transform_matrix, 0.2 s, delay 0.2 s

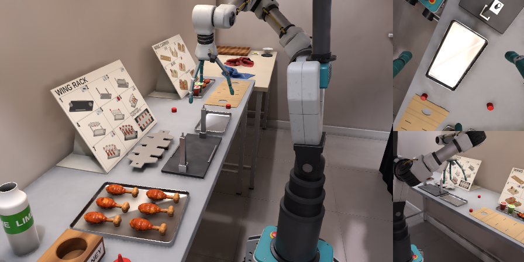R 429 -69 1006, 3 -20 -98, 98 19 -1, 175, tips 0 -96 200, 83 49 200, -83 48 200. Base. Camera -52 1040 1399, 39 -81 -43, -90 -43 0
matrix: -0.185 0.982 0.026 0.429 0.961 0.186 -0.204 -0.069 -0.205 -0.013 -0.979 1.006; gripper: 0.175; thumb: 0.000 -0.096 0.200; index: 0.083 0.049 0.200; middle: -0.083 0.048 0.200
base: 0.000 0.000 0.000

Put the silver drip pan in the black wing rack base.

matrix: -0.186 0.982 0.015 0.432 0.974 0.187 -0.127 -0.083 -0.128 -0.009 -0.992 0.981
